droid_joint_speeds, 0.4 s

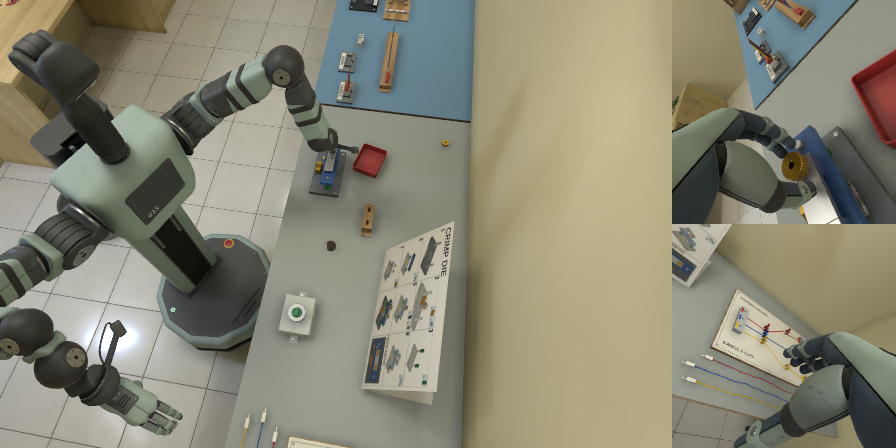R joints 163 57 43 105 71 -14 -47, 479 -344 386, 0 0 -100, 100 0 0, 81, tips 13 -10 103, 18 89 104, 3 90 105, -11 90 102. L joints 133 29 -11 115 48 -11 84, 312 493 104, 1 0 -100, 55 -84 0, 35, tips 13 -16 105, 20 -63 105, 5 -63 105, -8 -34 56. Torso joints 755. Base. Camera 800 -204 1241, -26 37 -89, 83 55 -1

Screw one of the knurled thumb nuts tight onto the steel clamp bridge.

[0.00, 0.00, 0.00, 0.00, 0.00, 0.00, 0.00, 0.00, 0.000, 0.000, 0.000, 0.000, 0.000, 0.000, 0.000, 0.000, 0.000, 0.000, 0.000, 0.000, -0.28, 0.31, 0.20, -0.95, 0.34, -1.42, 1.00, 0.57, 0.000, 0.000, 0.000, 0.000, 0.000, 0.000, 0.000, 0.000, 0.000, 0.000, 0.000, 0.000, 0.000, 0.000, 0.000, 0.000]
